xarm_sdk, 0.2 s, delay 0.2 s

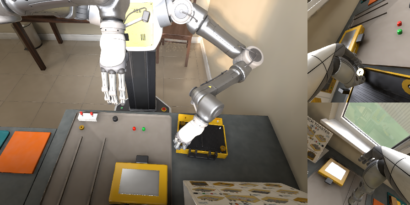R 560 39 443, 0 0 -100, 100 0 0, 104, tips 9 -10 133, 25 112 135, 7 113 135, -11 113 131. L 549 262 66, 0 1 -100, -62 78 1, 17, tips 16 -32 135, 26 -66 136, 7 -65 135, -11 -44 67. Base. Camera 949 151 836, -64 -3 -77, -4 100 0
right.set_servo_cartesian([560.5, 39.1, 442.9, -180.0, 0.2, 90.0])
right.set_gripper_position(850)
right.move_thumb(8.8, -10.0, 133.1)
right.move_index(24.9, 112.2, 134.9)
right.move_middle(6.5, 112.7, 135.3)
right.move_ring(-11.4, 113.1, 131.3)
left.set_servo_cartesian([549.2, 262.3, 66.0, 179.5, 0.5, -141.7])
left.set_gripper_position(138)
left.move_thumb(15.5, -32.3, 134.6)
left.move_index(26.0, -65.5, 135.6)
left.move_middle(6.8, -65.1, 135.2)
left.move_ring(-10.8, -43.8, 67.0)
base.move(0.0, 0.0, 0.0)

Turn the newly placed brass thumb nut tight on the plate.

right.set_servo_cartesian([561.4, 38.2, 442.5, -179.9, 0.1, 90.0])
left.set_servo_cartesian([549.8, 262.2, 65.7, 179.7, -0.3, -193.2])
left.set_gripper_position(18)
left.move_thumb(16.5, -40.1, 132.7)
left.move_index(25.5, -61.9, 134.8)
left.move_middle(6.8, -62.9, 134.2)
left.move_ring(-10.8, -44.8, 64.0)
base.move(0.0, -0.1, 0.0)
